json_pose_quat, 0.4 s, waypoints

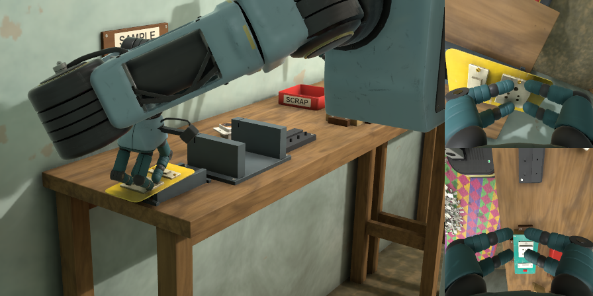R 394 -432 144, 0 0 -100, 100 0 0, 14, tips 19 -15 109, 19 15 109, -19 15 109, -19 -15 110. L 439 154 26, 11 -3 -99, -34 94 -7, 12, tips 19 15 109, 19 -14 109, -19 -14 109, -19 14 109. Base. Camera -313 898 434, 59 -75 -31, -79 -62 0
{"right": {"position": [0.394, -0.432, 0.144], "rotation": [0.001, 0.707, 0.708, -0.001], "gripper": 0.014, "thumb": [0.019, -0.015, 0.109], "index": [0.019, 0.015, 0.109], "middle": [-0.019, 0.015, 0.109], "ring": [-0.019, -0.015, 0.110]}, "left": {"position": [0.439, 0.154, 0.026], "rotation": [0.050, -0.176, 0.983, -0.026], "gripper": 0.012, "thumb": [0.019, 0.015, 0.109], "index": [0.019, -0.014, 0.109], "middle": [-0.019, -0.014, 0.109], "ring": [-0.019, 0.014, 0.109]}, "base": [0.000, 0.000, 0.000]}

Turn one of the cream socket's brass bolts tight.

{"right": {"gripper": 0.013, "middle": [-0.019, 0.016, 0.109]}, "left": {"rotation": [0.050, -0.176, 0.983, -0.027], "gripper": 0.002, "thumb": [0.019, 0.010, 0.108], "index": [0.019, -0.009, 0.109], "middle": [-0.019, -0.010, 0.109], "ring": [-0.019, 0.009, 0.109]}}
